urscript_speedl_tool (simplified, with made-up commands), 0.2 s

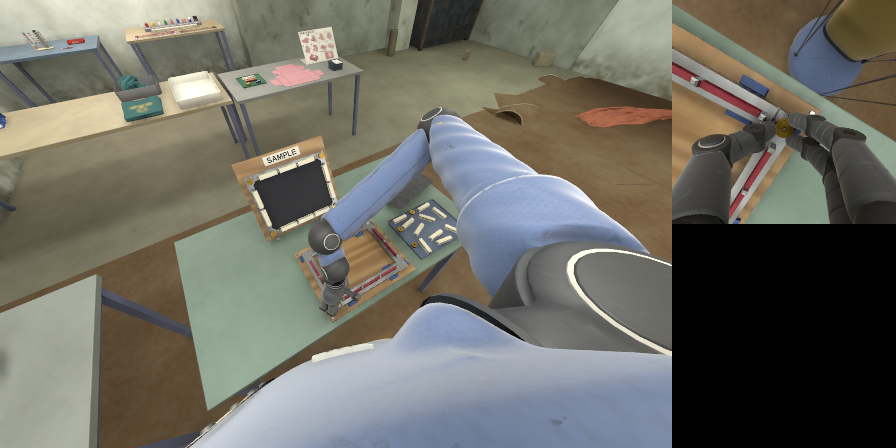R -4 822 267, -1 100 -3, -53 -3 -85, 13, tips 0 -21 175, 15 15 178, -15 13 178. Base. Camera 872, 0 80 60, 100 0 0

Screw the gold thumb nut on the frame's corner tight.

speedl(in_tool([0.001, -0.001, -0.017, 0.01, 0.03, -0.56]), a=5)
rq_move(227)
set_thumb([0.000, -0.014, 0.002])
set_index([0.000, 0.014, 0.001])
set_middle([0.000, 0.016, 0.002])
set_base([0.000, 0.000, 0.00])
